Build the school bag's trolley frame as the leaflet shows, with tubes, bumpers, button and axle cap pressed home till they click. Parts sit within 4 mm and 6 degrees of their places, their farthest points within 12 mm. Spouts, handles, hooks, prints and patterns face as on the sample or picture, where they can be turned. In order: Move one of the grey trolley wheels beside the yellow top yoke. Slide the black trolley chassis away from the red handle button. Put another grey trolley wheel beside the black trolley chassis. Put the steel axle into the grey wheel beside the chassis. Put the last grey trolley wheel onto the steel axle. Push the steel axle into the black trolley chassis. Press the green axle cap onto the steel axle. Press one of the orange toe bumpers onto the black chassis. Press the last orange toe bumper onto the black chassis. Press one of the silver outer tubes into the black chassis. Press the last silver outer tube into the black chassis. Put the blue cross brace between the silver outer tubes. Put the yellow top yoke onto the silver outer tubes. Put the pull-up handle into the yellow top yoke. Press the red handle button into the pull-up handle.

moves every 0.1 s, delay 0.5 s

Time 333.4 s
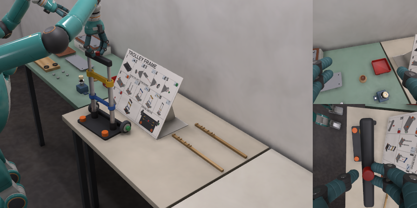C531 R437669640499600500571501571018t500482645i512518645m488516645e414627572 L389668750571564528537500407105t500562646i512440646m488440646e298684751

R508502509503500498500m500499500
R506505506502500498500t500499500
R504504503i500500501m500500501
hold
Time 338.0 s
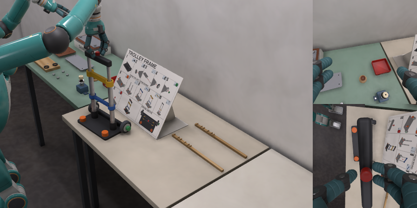C531 R438670640499600500571501571024t500479646i512520647m488520647e414628573 L389667750572564528537500407105t500562646i512440646m488440646e298684751

Rt500503499i500497499m500497499
Rt500509496i500492497m500493497
R500501500t500507496i500493497m500494497
Rt500504498i500495498m500496498
hold
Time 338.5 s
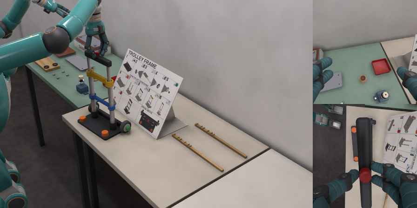C531 R438670641499600500571501571018t500483646i512517648m488517647e414628573 L389667750572564528537500407105t500562646i512440646m488440646e298684751

hold
R500499500t500503499
R500497500
R500496500
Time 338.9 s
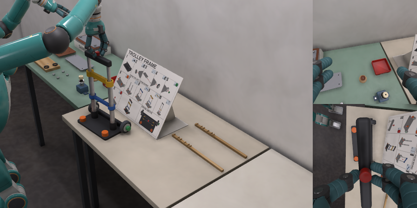C531 R438670641499600500571501571014t500485645i512517647m488516647e414628573 L389668750571564528537500407105t500562646i512440646m488440646e298684751

R500496500t500504498i500497499m500497499 L500500500
R500497500t500504498i500496499m500497499
Rt500505498i500495499m500496499
R500500500
Rt500506498i500494498m500496499
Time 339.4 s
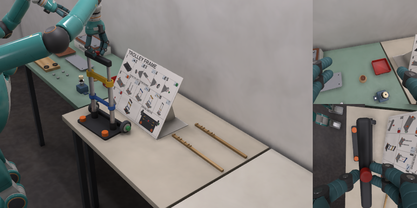C531 R438669641499600500571501571012t500485645i512515646m488515646e414627573 L389668750571564528537500407105t500562646i512440646m488440646e298684751

Rt500507498m500496499
Rt500508497i500493497m500495498
R500500500t500509497m500494498
R500499500t500509496i500492497m500493497
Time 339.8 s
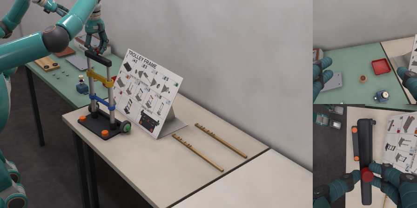C531 R438668640499600500571501571010t500487644i512514646m488513645e414627573 L389667750572564528537500407105t500562646i512440646m488440646e298684751

Rm500493498
Rt500509496
Rt500510496i500491497
hold
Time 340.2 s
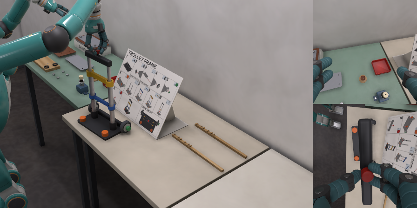C531 R438668641499600500571501571008t500487644i512513646m488512645e414627573 L389667750571564528537500407105t500562646i512440646m488440646e298684751

R500502500t500511496m500492497
R500504500i500490497
R500505500t500512495m500491497
R500506500i500489496
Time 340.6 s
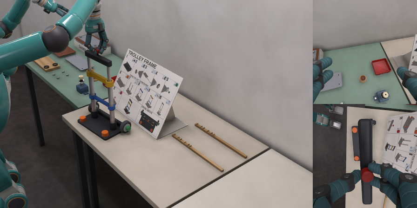C531 R438668640499600500571501571008t500488644i512513645m488512645e414627574 L389668750571564528537500407105t500562646i512440646m488440646e298684751

R500505500
hold
hold
hold
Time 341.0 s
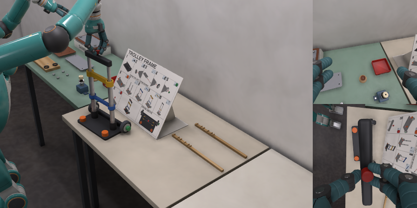C531 R437669641499600500570501571007t500488644i512513646m488512645e414627573 L389668750571564528537500407105t500562646i512440646m488440646e298684751

Rt500512495i500491497m500492497
Rt500506498i500495499m500496499
Rt500501500i500499500m500499500
Rt500499500i500502500m500502500
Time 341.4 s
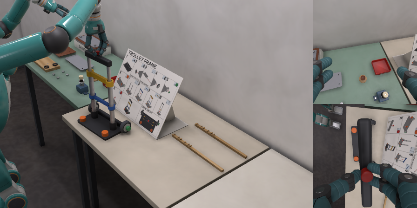C531 R437669641499600500571501571007t500487645i512512645m488511645e414627573 L389668750571564528537500407105t500562646i512440646m488440646e298684751

Rt500498499i500503500m500503500
Rt500497499i500505500m500505500
Rt500496499i500507501m500507501
Rt500495500i500509502m500509502
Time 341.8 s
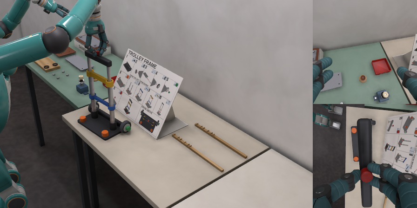C531 R438669641499600500571500571008t500487645i512512645m488511645e414627573 L389668750571564528537500407105t500562646i512440646m488440646e298684751

Ri500510503m500510503
Rt500498501i500510503m500510503
Ri500510504m500510503
R501499500m500509503
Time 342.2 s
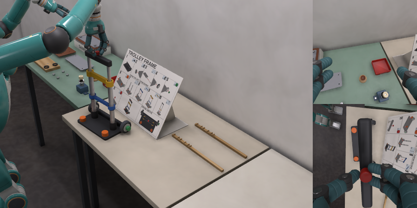C531 R438669641499600500571501571012t500483645i512513644m488512644e414628573 L389668750571564528537500407105t500562646i512440646m488440646e298684751

R501491501i500509503m500508503
R503488503501500499500i500503501m500502501e497491504
R507491507503500498500i500496499m500496499
R508498508503500498500i500494499
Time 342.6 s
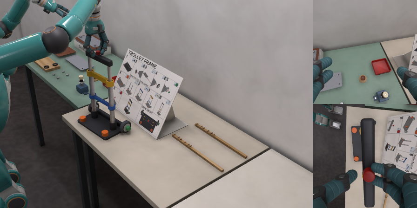C531 R437669640499600500571501571022t500479645i512518645m488518645e414627573 L389667750572564528537500407105t500562646i512440646m488440646e298684751

R507504508502500498500i500495499m500496499
R505504505
hold
Rm500499500
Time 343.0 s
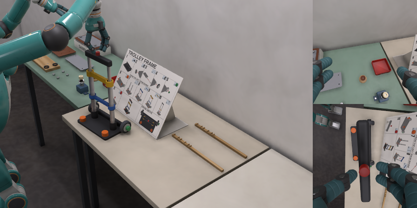C531 R439666642500600501571499571029t500479646i512526648m488525648e413626574 L389667750572564528537500407105t500562646i512440646m488440646e298684751

hold
hold
R501507501
R501510501
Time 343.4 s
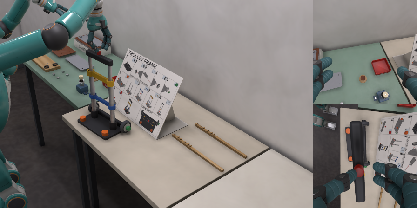C531 R441666644502600504571496571025t500479645i512521647m488521647e413625576 L389667750572564528537500407105t500562646i512440646m488440646e298684751

R501512500
R501514500
Rt500496503
Rt500494503
hold
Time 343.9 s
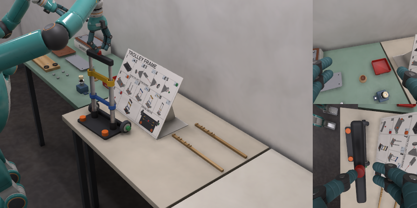C531 R441666644502600504571496571023t500480645i512521647m488520647e413626576 L389667750571564528537500407105t500562646i512440646m488440646e298684751

hold
hold
Rt500502500
R501502501t500503499
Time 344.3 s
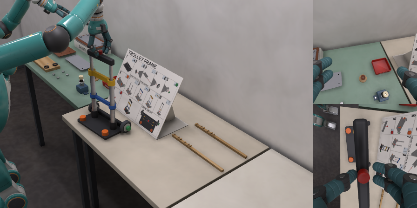C531 R441670644502600503571497571025t500479646i512521647m488520647e414628576 L389668750571564528537500407105t500562646i512440646m488440646e298684751

R500505500
R500508500t500503499
R500509500t500503499
R500507500t500503499
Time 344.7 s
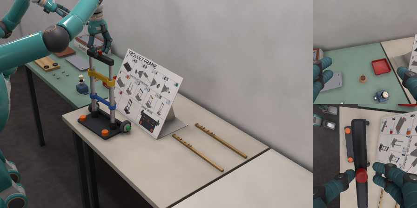C531 R441670644502600504571496571027t500476647i512521647m488520647e414627575 L389667750572564528537500407105t500562646i512440646m488440646e298684751

R500504500t500503499
hold
hold
R501504500
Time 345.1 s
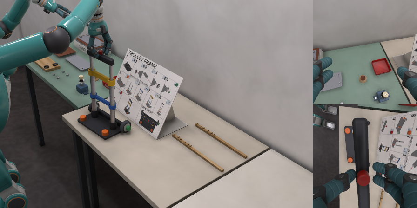C531 R441672644502600504571496571026t500478646i512521647m488520647e414628575 L389667750571564528537500407105t500562646i512440646m488440646e298684751

R501507500
R500509500
R500508501
hold
hold
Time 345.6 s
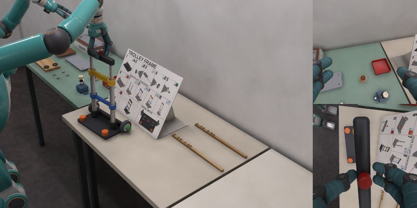C531 R441673644502600504571496571024t500479645i512521647m488520647e414629574 L389667750571564528537500407105t500562646i512440646m488440646e298684751

hold
R501504500
R501507500
R500509500
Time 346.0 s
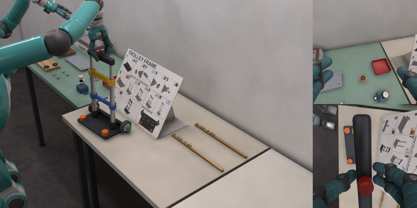C531 R441676644502600504571496571024t500479645i512521647m488520647e415631574 L389668750571564528537500407105t500562646i512440646m488440646e298684751

R500508500
hold
hold
hold
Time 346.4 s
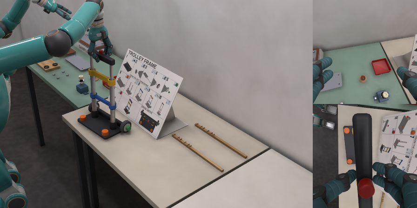C531 R441677644502600504571496571024t500479645i512521647m488520647e415631574 L389667750571564528537500407105t500562646i512440646m488440646e298684751

R501492500
R501484500
R500480501
R499481501
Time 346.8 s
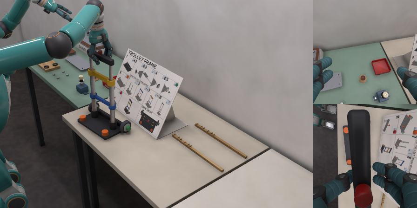C531 R441680644502600504571496571024t500479645i512521647m488520647e415632573 L389668750571564528537500407105t500562646i512440646m488440646e298684751

R500481501e497488503
R500482500t500501500
R498485496499500501500
R494489493498500502500
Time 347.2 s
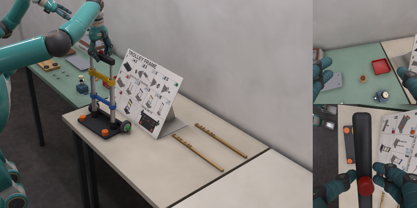C531 R441675644502600504571496571024t500479645i512521647m488520647e415631574 L389667750571564528537500407105t500562646i512440646m488440646e298684751

R492498492497500502500
R492505493497500502500t500499500
R495511495t500499500
R499513499
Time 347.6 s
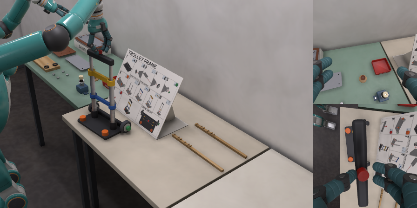C531 R441667644502600504571496571024t500479645i512521647m488520647e414626575 L389668750571564528537500407105t500562646i512440646m488440646e298684751

R500509500
R500503500
hold
hold
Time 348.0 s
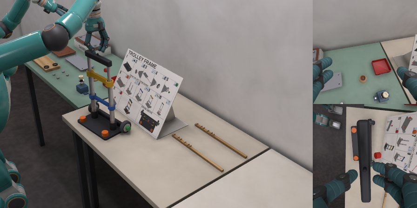C531 R438667641499600500571501571024t500479645i512521647m488520647e414625574 L389668750571564528537500407105t500562646i512440646m488440646e298684751

hold
hold
hold
hold
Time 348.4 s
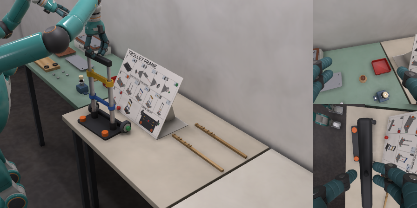C531 R437670641499600500571501571024t500479646i512521647m488520647e414627573 L389668750571564528537500407105t500562646i512440646m488440646e298684751

hold
hold
R500489500t500498500i500502500m500502500
R501479500500501500500
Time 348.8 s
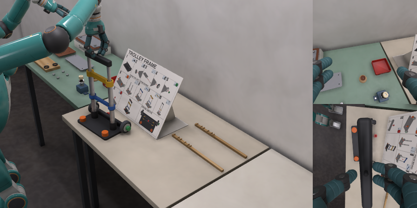C531 R438670641499600500571501571024t500479646i512521647m488520647e414627573 L389668750571564528537500407105t500562646i512440646m488440646e298684751

R507481502500505500500
R514492504500508500500
R518505504500510500500
R518513504500510500500
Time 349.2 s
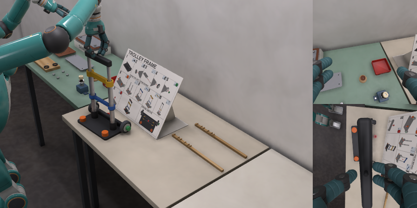C531 R438670640499600500571501571024t500479646i512521647m488520647e414627573 L389668750571564528537500407105t500562646i512440646m488440646e298684751

R511511502500506500500
hold
hold
hold
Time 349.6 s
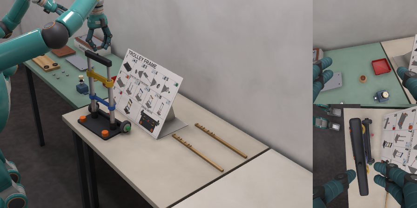C531 R442663642499600500576501565028t500477646i512522647m488522647e413625576 L389668750571564528537500407105t500562646i512440646m488440646e298684751

hold
B501498502
B502494504
B504490507
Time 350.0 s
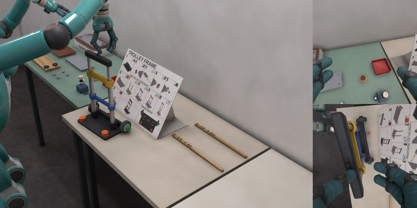C531 R446667642499600500581501559028t500477646i512522647m488522647e414627579 L389668750571564528537500407105t500562646i512440646m488440646e298684751

B506486510
B507483513
B509479516
B510476518
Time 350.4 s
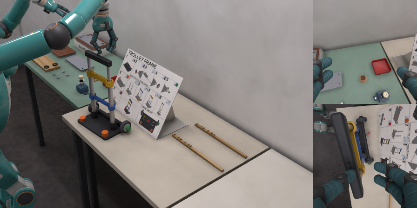C531 R446667643499600500581501559028t500477646i512522647m488522647e414627579 L389668750571564528537500407105t500562646i512440646m488440646e298684751

B511473521
B513471523
B514468524
B515466525
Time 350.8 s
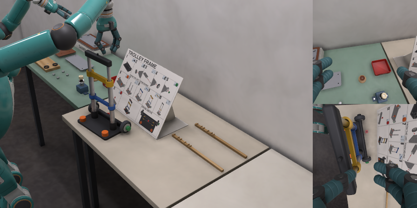C531 R450667643499600500579501562028t500477646i512522647m488522647e420627578 L390668748570564531540500408105t500562646i512440646m488440646e299684747

B515465526
B516464528
B516463529
B516463528
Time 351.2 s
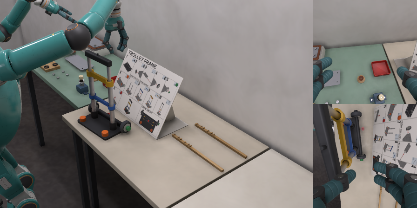C531 R459667644499600500574501567028t500477646i512522647m488522647e432627578 L391667745568564535546500411105t500562646i512440646m488440646e301684738

B516463528
B516463528
B515465527
B515467526
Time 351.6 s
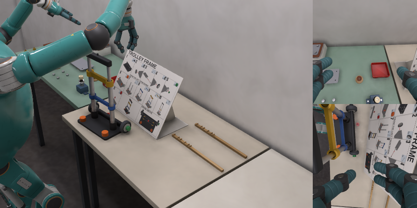C531 R470667646499600500569501573028t500477646i512522647m488522647e449627578 L395667741565564541553500415105t500562646i512440646m488440646e305684727

B514468524
B513470522
B512472521
B510476519
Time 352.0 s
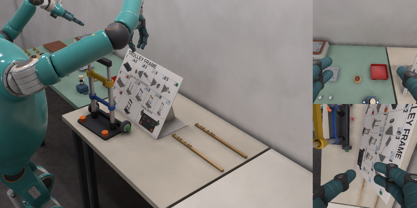C531 R482667649499600500562501578028t500477646i512522647m488522647e466627579 L398668738561564546560500420105t500562646i512440646m488440646e310684716

B509479516
B508482513
B506486511
B504490508
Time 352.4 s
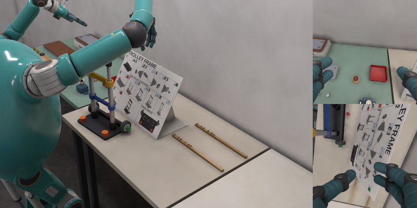C531 R491667653499600499556501583028t500477646i512522647m488522647e481627582 L401668735558564551566500425105t500562646i512440646m488440646e315684707

B502494505
hold
hold
hold
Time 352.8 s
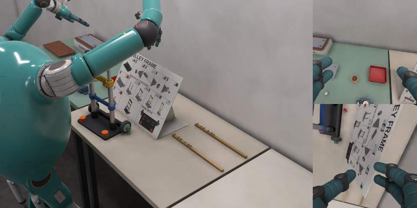C531 R497667656499600499552501585028t500477646i512522647m488522647e491627585 L403668733555564553570500428105t500562646i512440646m488440646e319684700

hold
hold
R495512495501505500500
R490525491501510500500
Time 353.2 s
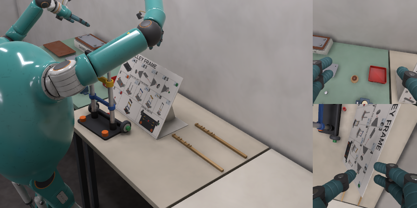C531 R498667657499600499551501586028t500477646i512522647m488522647e494627586 L403668733554564554570500429105t500562646i512440646m488440646e320684698

R487535487502514500500
R484540485502516501500
R483542483502517501500
R482543483502518501500e510512480
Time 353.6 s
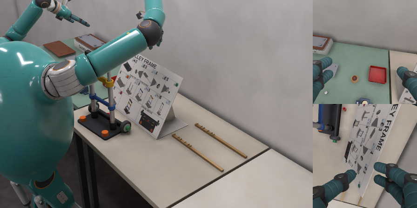C531 R498667657499600500552501585028t500477646i512522647m488522647e494627586 L403668733554564554570500429105t500562646i512440646m488440646e320684699

R482543484502518501500
R483543484502518501500
R483541485502518501500
R482541487502518501500
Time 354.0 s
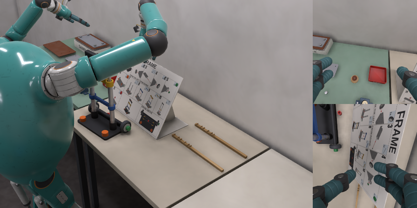C531 R491683650499600502569500572028t500477646i512522647m488522647e499633578 L403668733555564554570500429105t500562646i512440646m488440646e320684699

R481540492501518501500
R481538498501518501500
R480535505500517501500e497515516
R480533510499517501500
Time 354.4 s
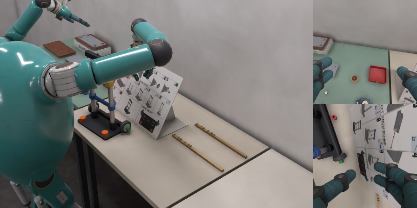C531 R484702643499600505586498550028t500477646i512522647m488522647e503639570 L403668733555564554570500429105t500562646i512440646m488440646e320684699

R480530516499518501500
R479526520498518501500
R479518521498518501500
R480510521498518501500
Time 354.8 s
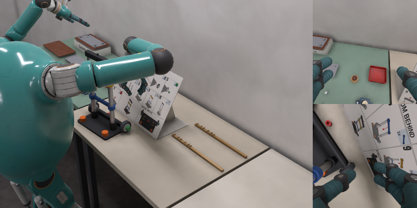C531 R475720640500600506597499525028t500477646i512522647m488522647e505647570 L403668733554564554570500429105t500562646i512440646m488440646e320684699

R481500520498517502500
R482491519499517502500e487496522
R483481518498518501500
R484474518498518501500
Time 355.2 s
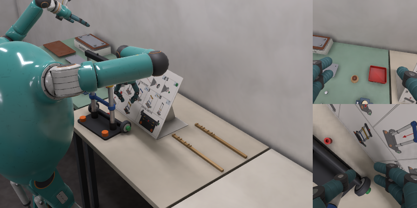C531 R466732648500600502600500498028t500477646i512522647m488522647e501654582 L403668733554564554570500429105t500562646i512440646m488440646e320684699

R483470518498517502500
R484470516498516502500
R487473514498514501500
R491480510499511501500
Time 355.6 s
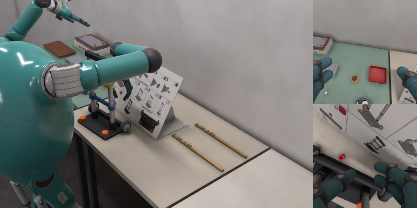C531 R458731656498600499596502471028t500477646i512522647m488522647e495656593 L403667733554564554570500429105t500562646i512440646m488440646e320684699

R495489505500506500500
R498496502
hold
R500501500
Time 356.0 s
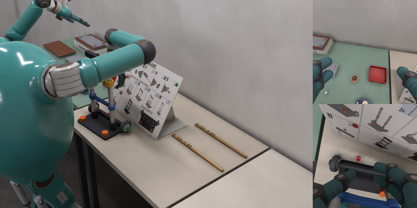C531 R451718664495600497585503448028t500477646i512522647m488522647e489651601 L403668733554564554570500429105t500562646i512440646m488440646e320684699

R500503499
R498512498
R495521497
R494527496
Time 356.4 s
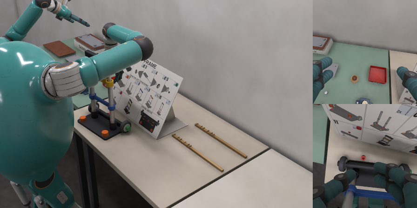C531 R449714666495600496581502441028t500477646i512522647m488522647e487648603 L403668733554564554570500429105t500562646i512440646m488440646e320684698

R494528496e499512501
R494529496e499512502
R493529496500501501500e498515502
R493530496
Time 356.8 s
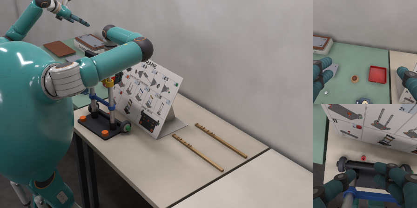C531 R448717665495600496581502442028t500477646i512522647m488522647e487650603 L403668733555564554570500429105t500562646i512440646m488440646e320684699

R494526496
R494527495
R494523496
R496513499
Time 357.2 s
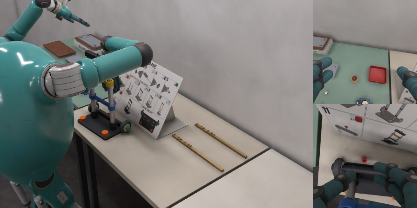C531 R445730663494600496581502441028t500477646i512522647m488522647e486655604 L403668733554564554570500429105t500562646i512440646m488440646e320684699

R499504500
hold
hold
R500510499
